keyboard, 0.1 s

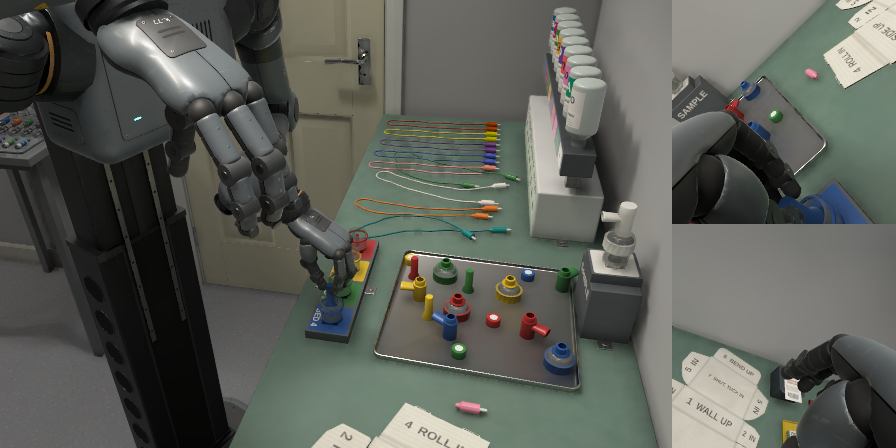R -98 223 423, 0 100 0, 79 0 -61, 96, tips 17 -13 122, 29 106 124, 6 107 125, -18 107 121. L -36 632 808, 4 100 0, -93 4 38, 6, tips 17 -35 123, 24 -58 125, 6 -56 125, -13 -42 57. Base. Camera 729, -2 53 85, 100 4 0

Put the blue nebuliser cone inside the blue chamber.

L> f2 x6
